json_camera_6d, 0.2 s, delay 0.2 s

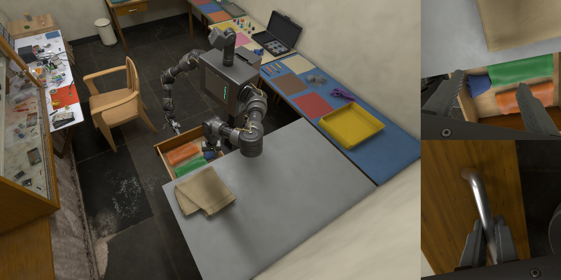R -253 -21 1693, 46 88 -14, -19 25 95, 12. L 4 88 1243, -1 56 83, -100 6 -5, 66. Base. Camera 2038, 1 -56 -83
{"right": {"position": [-0.253, -0.021, 1.693], "rotation": [-0.869, 0.404, -0.285, -0.193, 0.253, 0.948], "gripper": 0.012}, "left": {"position": [0.004, 0.088, 1.243], "rotation": [0.072, 0.827, -0.558, -0.997, 0.056, -0.045], "gripper": 0.066}, "base": [0.000, 0.000, 0.000]}

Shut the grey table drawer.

{"right": {"position": [-0.248, -0.015, 1.688], "rotation": [-0.869, 0.404, -0.285, -0.193, 0.254, 0.948], "gripper": 0.000}, "left": {"position": [0.004, 0.089, 1.243], "rotation": [0.072, 0.827, -0.557, -0.997, 0.056, -0.046], "gripper": 0.066}, "base": [0.000, 0.000, 0.000]}
